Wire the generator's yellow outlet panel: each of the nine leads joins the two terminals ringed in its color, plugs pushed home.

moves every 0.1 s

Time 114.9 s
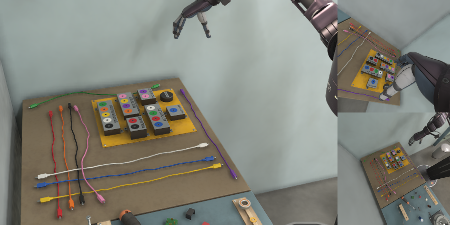C533 R516626555500600500400500502081t513490603i518589604m503590605r489590602l476588586e589587601

R501500499
Rm500499500
Ri498500500m500484499r500491501l500498501
R500499499i496500500m500463488r500464495l502480506
Ri496500500m501453468r502447473l505455497
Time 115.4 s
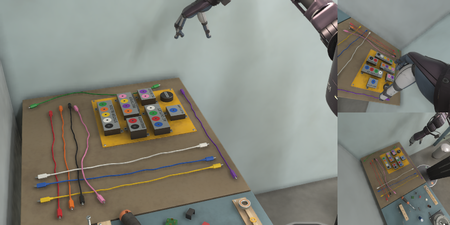C533 R516626555500600500400500502073t513490603i515589604m503561599r489564601l478575591e589587601

Ri497500500m502465463r502458456l506449473
Rm501485474l503469461
Rl502491469
Rm500499495l500500489
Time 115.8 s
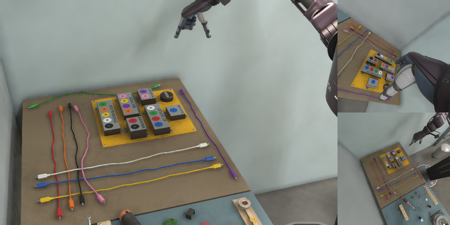C533 R516626555500600500400500502061t513489603i513589604m505537566r491534559l482533553e589587601

Rm500500496r500500496l501500496
R501498499r500500498
R501494499r500500498e501495501
R501489498r500500498l500500499e500489501
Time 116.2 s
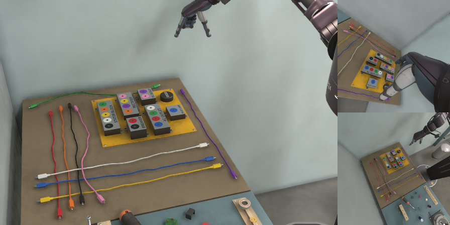C533 R516625555500600500400500502061t513489603i513589604m505537563r491533557l482533551e589586601

R501483498e500483501
R501478498e500479500
R500473499e501476500
R500470499e501475500
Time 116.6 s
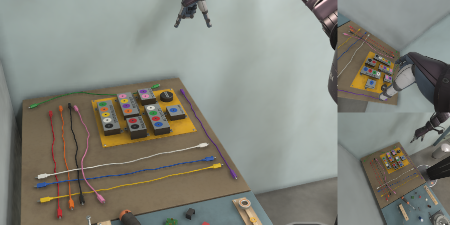C533 R516616555500600500400500502061t513489603i513589604m505537563r491533555l482533550e589578600

R501471499e501475500
R501474499e501476500
R501477499e501478501
R500477499e500478501
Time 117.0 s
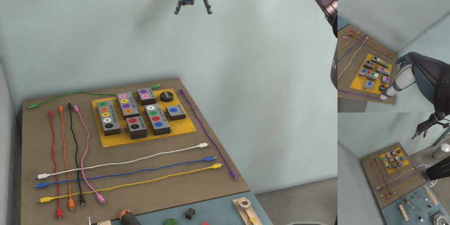C533 R516606555500600500400500502061t513489603i513589604m505537563r491533555l482533550e589569600

R501476499e500477501
R501475499e500476501
R501475498e501476501
R501475498e500476500
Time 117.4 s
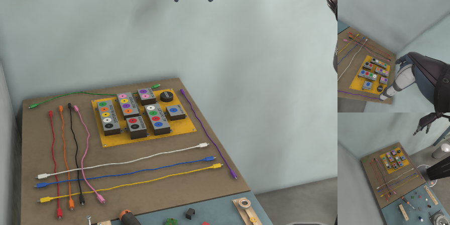C533 R516596555500600500400500502061t513489603i513589604m505537563r491533555l482533550e589560600

R500477499e500477500
R500477499e501477501
R501477499e501477501
R501476498e501477501
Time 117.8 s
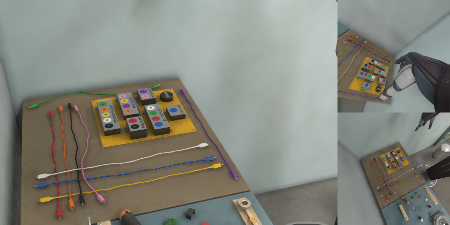C533 R516587555500600500400500502061t513489603i513589604m505537563r491533555l482533550e589550600

R501476499e500477501
R501475499e500477500
R501476499e501477501
R501477498e500477501
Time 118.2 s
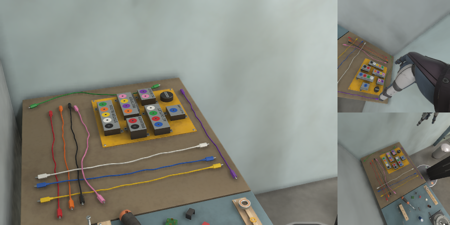C533 R516578555500600500400500502061t513489603i513589604m505537563r491533555l482533550e589541600

R500478498e500477501
R500480499e500478501
R501485499e500482501
R501491499e501490502
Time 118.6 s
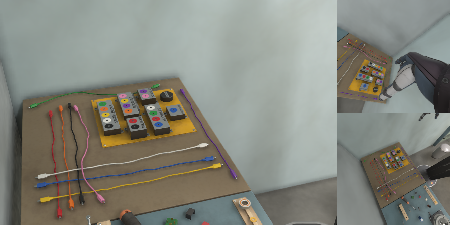C533 R516572555500600500400500502061t513489603i513589604m505537563r491533555l482533550e589533601

hold
hold
hold
hold
hold
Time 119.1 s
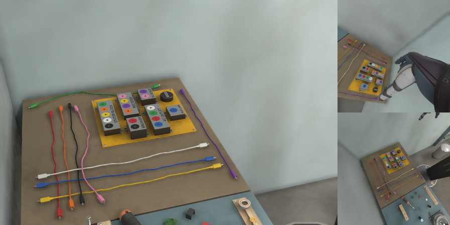C533 R516571555500600500400500502061t513489603i513589604m505537563r491533555l482533550e589532601

B502498506
B506493519
B510487534
B515482547
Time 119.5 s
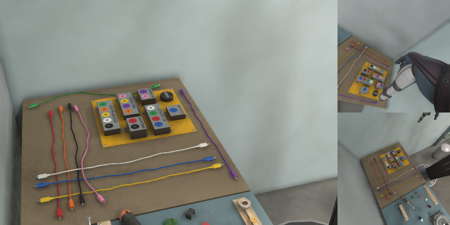C533 R510571549500600500400500495061t513489603i513589604m505537563r491533555l482533550e582532601

B519478557
B522475567
B523473573
B524473575
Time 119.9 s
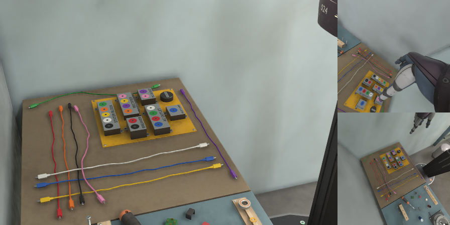C533 R495571536500600500402500478061t513489603i513589604m505537563r491533555l482533550e556532598

B525473575
B523474571
B521475566
B518479556
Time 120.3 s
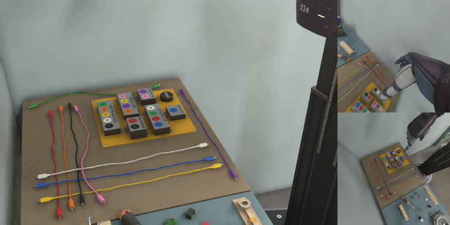C533 R479571513500600500410500456061t513489603i513589604m505537563r491533555l482533550e527532588

B515483546
B510488532
B505494517
hold
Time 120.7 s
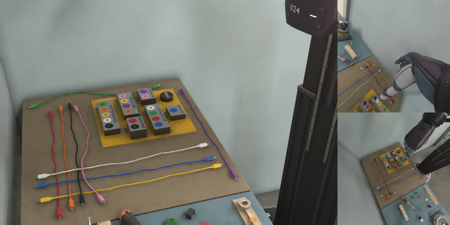C533 R475571504500600500414500449061t513489603i513589604m505537563r491533555l482533550e514532581

hold
hold
hold
hold
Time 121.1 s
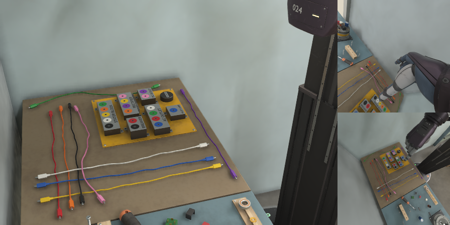C533 R476571504500600500414500449061t513489603i513589604m505537563r491533555l482533550e514532581

hold
hold
hold
R503502499501498500500t500505501i500495501
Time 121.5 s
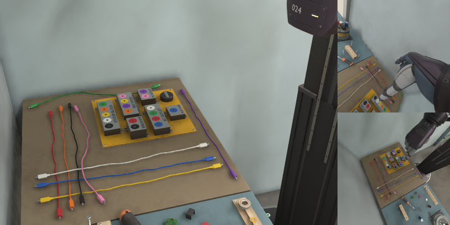C533 R476571504500600500414500449060t513490603i513588604m505537563r491533555l482533550e514532581

R504505498501496501500t500512501i500489501
R508512497502492502500t500514501i500485501
R511517496503487503500t500512500i500487500
R515522496504483503500t500512500i500487500
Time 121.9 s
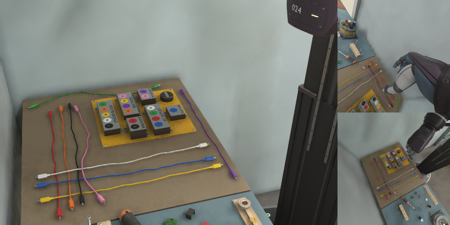C533 R478576503497600503421500438036t513505605i513571605m505537563r491533555l482533550e514534582

R516525495504481504500t500513500i500488500
R517527495504481504500t500512500i500488500
R517527494504480504500t500510500i500489500
R518527495504480504500t500509500i500495500e498509503
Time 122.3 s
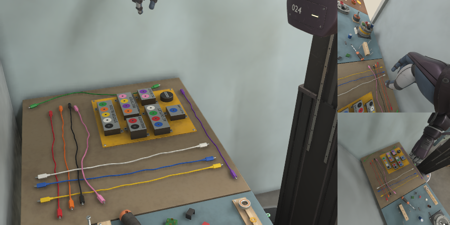C533 R484585502491599507437500422017t513518605i513559605m505536563r491533555l482533550e512538584

R518527495504480505500t500503500i500496500
R518527495503480506500t500504500
R517527495503480506500t500505498i500493498m500500499
R517527495502481505500t500502500i500499500m501500500
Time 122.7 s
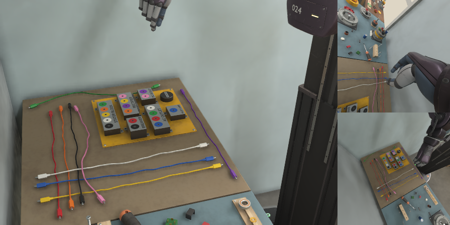C533 R490597500481598508463500407007t513525604i513552605m505536562r491533555l482533550e511542584

R517527495502481505500t500506498i500494498m500500499l500500499
R517528495501480506500t501511497i502489497m500500497r500500498l500500498
R517527496501480506500t500499501i500502501m500500501r500501500l501500500e496518503
R517527496501480506500r500500501l500500501e495521502
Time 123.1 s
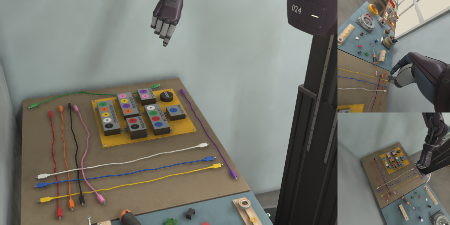C533 R495606499473596504485500401000t513531603i514547603m505536561r491534554l482533549e509548585

R517527496500480506500t499493502m500500502l500500501e496518501
R516528496500480506500i499503500
R517528496500481506500
R517527496499481506500
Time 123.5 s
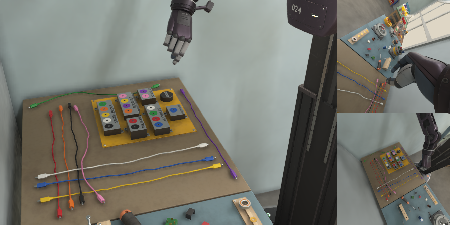C533 R502618497464593495515500401008t513524605i513554605m505536563r491533556l482533550e507554584

R517527496498480506500e498522501
R517527496498480506500
R517528496498480506500
R517527497498480505500
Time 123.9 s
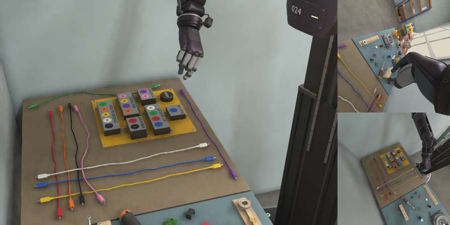C533 R508629495460590482541500409008t513524605i513554605m505536563r491533556l482533550e506561583

R517528497497480505500
R516528496497480505500
R515528496496481505500
R515528496496480505500
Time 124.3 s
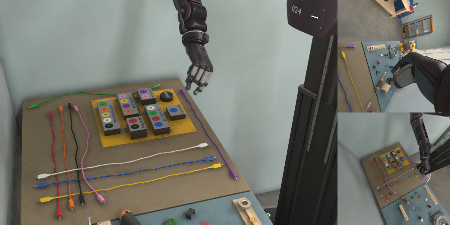C533 R513640493461586468563500422008t513524605i513554605m505536563r491533556l482533550e505566581

R515527497496480505500
R516527497496480504500
R516527497496481504500
R516528496495481503500
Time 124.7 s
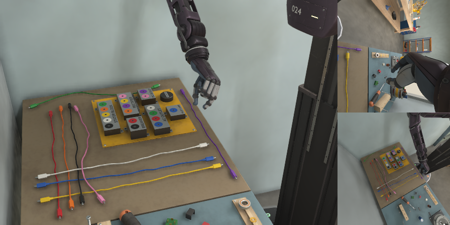C533 R519649492465582455579500439008t513524605i513554605m505536563r491533556l482533550e502570575

R515527496495480503500
R515528497495480503500
R515528497495480503500
R515528497494480502500
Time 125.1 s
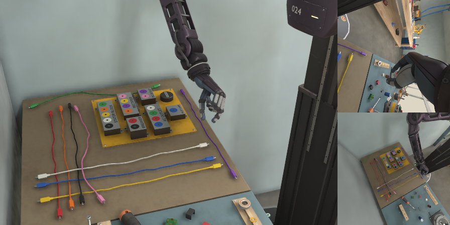C533 R525661490478577440594500465008t513524605i513554605m505536563r491533556l482533550e500575566

R514527496494480502500
R514527496494481501500
R514527496494481501500e502522477
R514528496494481501500e505527481
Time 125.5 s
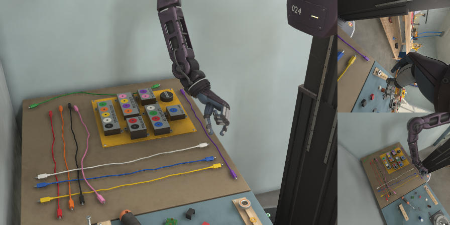C533 R531671489494571430600500491008t513524605i513554605m505536563r491533556l482533550e500583556

R515529496494480501500e507529481
R516531495494480500500e510534482
R517533495495481500500e513536482
R519535494495482499500e517539483
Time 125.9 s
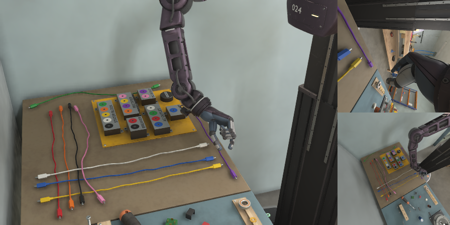C533 R536682487511566425599500514008t513524605i513554605m505536563r491533556l482533550e504595549

R520535494496485499500e519539484
R516527495497489499500e517531488
R511518497498494500500e512520493
R505508499499497500500e506509497
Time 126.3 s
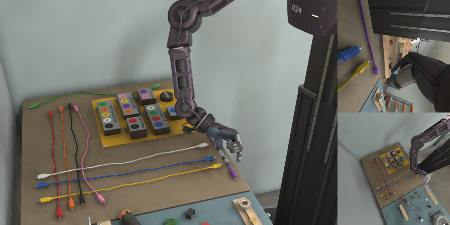C533 R543693485525562425595500531008t513524605i513554605m505536563r491533556l482533550e510608544

R502503500
R501500499
hold
hold
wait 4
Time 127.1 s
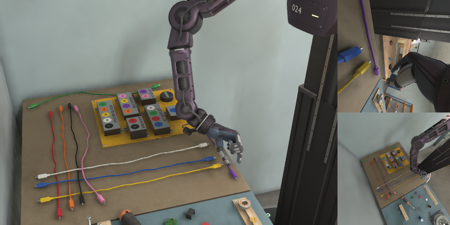C533 R543693485525562425595499531008t513524605i513554605m505536563r491533556l482533550e511609544

R501504499500499501500
R501510499
R501519499500498500500e514519495
R500525499500497500500e519524492
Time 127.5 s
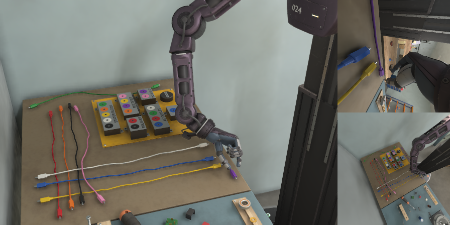C533 R543697485526562425595500533008t513524605i513554605m505536563r491533556l482533550e513612542

R500523499
R501517499
R501511500
R501506500
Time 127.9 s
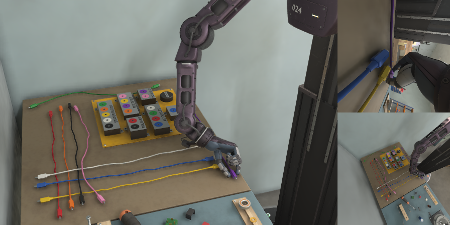C533 R543704485528561426594500535008t512524604i513554605m505536563r491533556l482533550e519618539

R500503500
Rt501500500
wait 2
R501502500t501505500i500496500
R501501500
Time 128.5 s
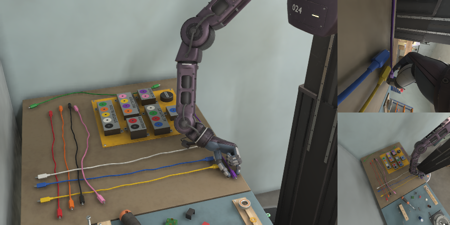C533 R543704485528561426594500535008t512525605i513554605m505536563r491533556l482533550e519619539

Rt501505500
Rt501505500i501495500
Rt501505500i501495500
Rt501506498i501493498r500500499
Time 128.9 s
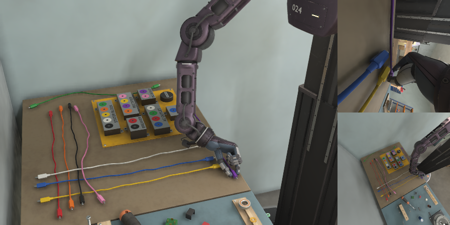C533 R543704485528561426594500535003t512529605i513552606m505536563r491533556l482533550e519619539

Rt502517493i503483493m500500498r500500498l500500498
Rt504526487i506474486m500500497r500500497l501500498
Rt504526486i506472485
Rt504526487i506472485m500500497r500500498l501501498
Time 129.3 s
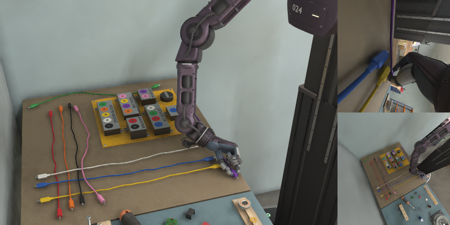C533 R544704485528561426594500535000t512532604i513551605m505537560r492533553l482533548e519619539

Ri506473486r500500498
Rm500500497r500500498l500500498
Rr500500498l500500498
R499500499t503525488i505474487m500500497r500500498
R499497499
R498491500501501501500t503524489i505475488m500500498r500501498l500501498
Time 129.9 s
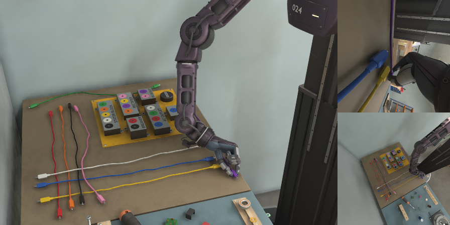C533 R543704485527561426594500534000t512532604i513550605m505537555r492533550l482534545e519618539

R499483502501504501500t503521491i504478490m500500498
R498477505503508501500t501513496i502486495r500501498
R497473508505512501500t501510497i502489497m500501498r500501499l500501499
R496472510506516501500t501512496i502488496
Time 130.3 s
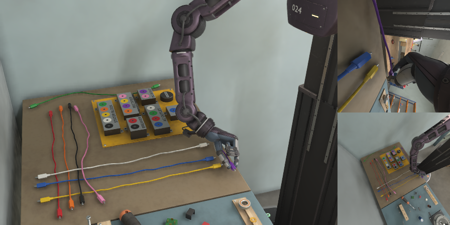C533 R542697487519565426597500526001t513530605i513550605m505537553r492534548l482535543e512611546

R496473511507518501500t501512496i502489496r500501499
R495474512508519501500t501513495i502488495
R495474512508520501500t501512496i502489496r500501499
R494477512508520500500
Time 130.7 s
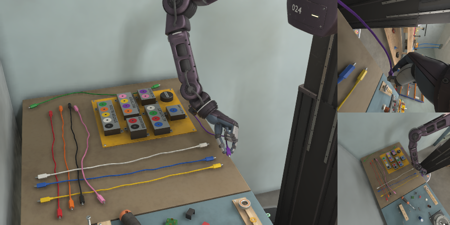C533 R539688491503571430600500504001t513530604i513550605m505538553r492535547l482535543e506600558

R493482514507520499500
R492488515507519498500i501490497
R491493517507519498500
R490496517508519498500
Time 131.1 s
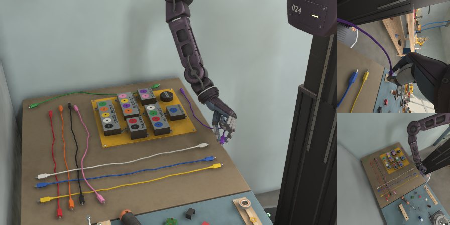C533 R535681498485579440597500475001t513530604i513551605m505538552r492536547l482535543e506595568

R489497517508520498500
R490498517507520497500
R490498518507520496500
R489498518506520496500
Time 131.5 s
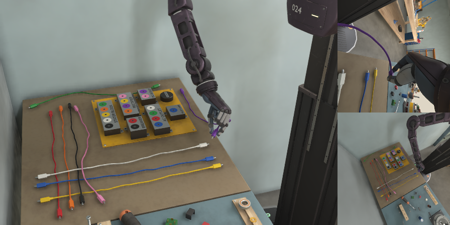C533 R531681505474585454586500450001t513530604i513551605m505538552r492536547l482535543e508593577

R489498518506520496500t500511496i502488496
R489498517506519495500
R488498517506519495500
R488498517506520494500
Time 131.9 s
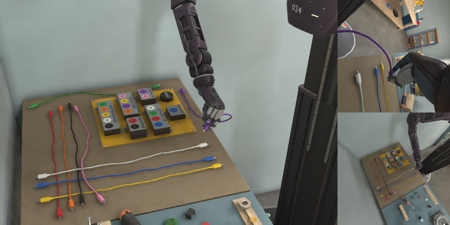C533 R526680512469589467573500431001t513530604i513550605m506538552r492536547l482535543e511591585

R488498518505520494500
R488498518505520494500
R488498518504520494500
R488498517504519493500
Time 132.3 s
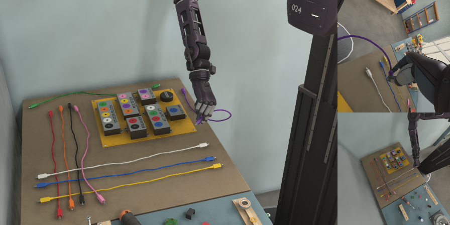C533 R521680519470594482552500414001t513530604i513550605m506538552r492536547l482535543e515590592

R488499518503519493500
R487498518503520493500
R487498518502520493500
R487498517502520493500
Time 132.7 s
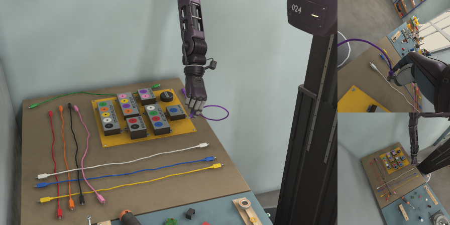C533 R517679527476597493527500404001t513530604i513550605m506538552r492536547l482535543e518588598

R487498518501519492500
R490499515501516494500
R494499508
hold
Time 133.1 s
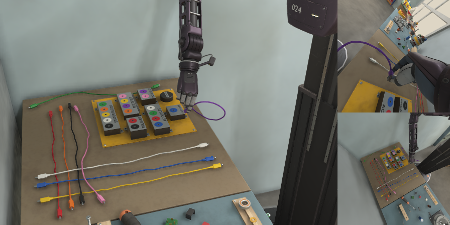C533 R512679534484599499505500400001t513530604i513550605m506538552r492536547l482535543e521586602

R500499498500500500500
R501500498
hold
R500500501500501499500
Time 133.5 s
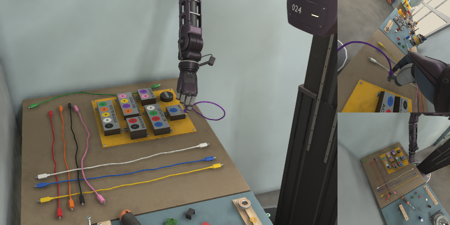C533 R512679534484599499504500400001t513530604i513550605m506538552r492536547l482535543e521586601

R495499507500507497500
R490499513500514494500t499511496i502489496
R488499518500519492500
R487498519499520492500
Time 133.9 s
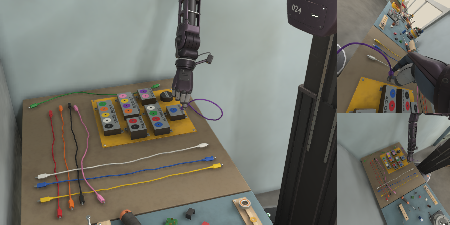C533 R510679537489599500492500400001t512530604i513550605m506538552r492536547l482535543e523585604

R487498520498520493500
R487498520498520493500
R487498519498520493500
R487498519497520493500
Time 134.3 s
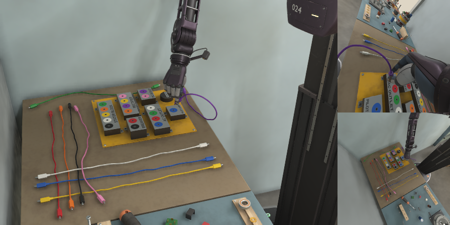C533 R504678546501600499463500407001t512530604i513550605m506538552r492536547l482535543e526583608

R487498519496520493500
R487499520496519493500
R487499519496519494500
R487499520495520494500
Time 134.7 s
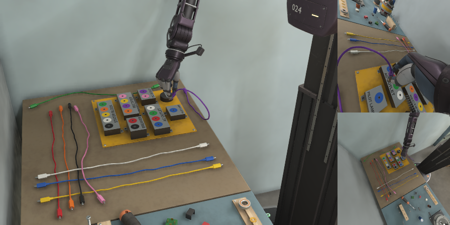C533 R499678553509599492440499420001t512530604i513550605m505538552r492536547l482535543e530582611

R487498520495520494500
R487498520494520495500
R487498519494520495500
R488499520494520496500t502512496
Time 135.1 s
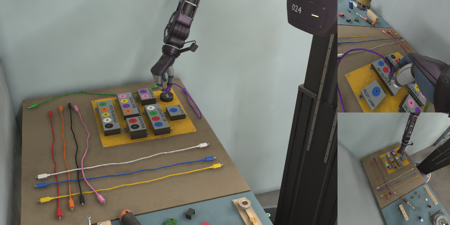C533 R495677561514597482421500439001t511530604i513550605m505538552r492536547l482535543e534582614

R488499520493519496500
R488499521493520496500
R488499520493520497500
R488499520493520498500
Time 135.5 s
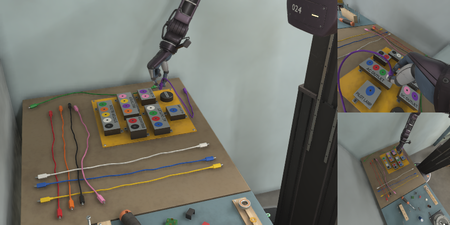C533 R490677569512594469408500462002t512530604i513550605m505538552r492536547l482535543e539584616

R489499520493520498500
R489498520493520498500
R489499520492520499500
R489499519492519500500
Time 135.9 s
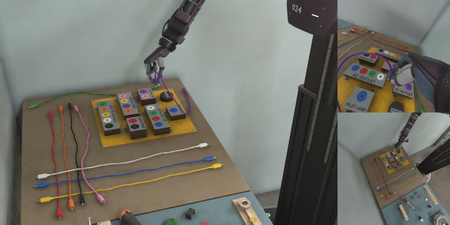C533 R486676576506591459401500484002t512530604i513550605m505538552r492536547l482535543e545587618

R489499519492520500500
R489498519493520500500
R489499519492520501500
R489500519492520502500
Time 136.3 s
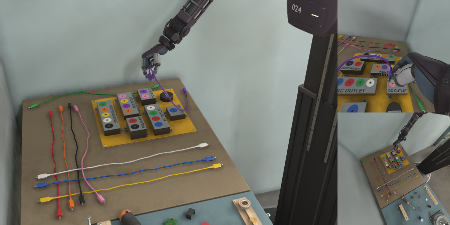C533 R480676584493585448401500514002t512530604i513550605m505538552r492536547l482535543e552593619

R489503519492520502500
R490508519493519502500
R490515517494518503500
R491519514495516503500
